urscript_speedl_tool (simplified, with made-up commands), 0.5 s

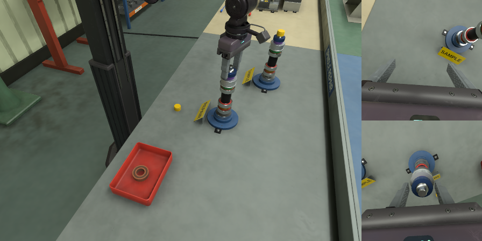R 155 435 659, 0 100 0, -68 -1 -73, 54. L 274 456 1054, 34 94 1, 2 0 -100, 110. Base. Camera 1477, -1 71 70, 100 1 0

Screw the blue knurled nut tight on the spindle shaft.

right: speedl(in_tool([0.000, 0.001, 0.001, 0.01, -0.01, -2.09]), a=5)
right: rq_move(130)
left: speedl(in_tool([0.000, 0.000, 0.000, 0.00, 0.00, 0.00]), a=5)
left: rq_move(0)
set_base([0.000, 0.000, 0.000])
